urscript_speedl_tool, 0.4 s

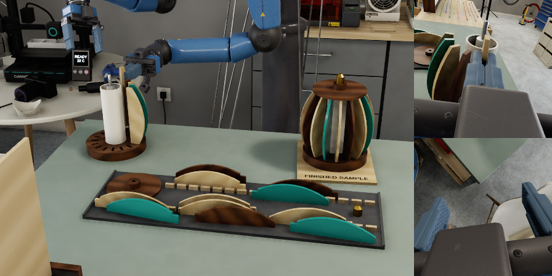R -379 521 1728, 14 85 -51, -66 -31 -69, 94. L -237 549 1542, -38 0 -92, -92 0 38, 5. Base. Camera 1593, -1 43 90, 100 2 0

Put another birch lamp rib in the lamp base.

speedl(in_tool([0.000, 0.000, 0.000, 0.00, 0.00, 0.00]), a=5) # right
rq_move(0) # right
speedl(in_tool([-0.009, -0.001, 0.014, 0.00, 0.00, 0.00]), a=5) # left
rq_move(255) # left
set_base([0.000, 0.000, 0.000])
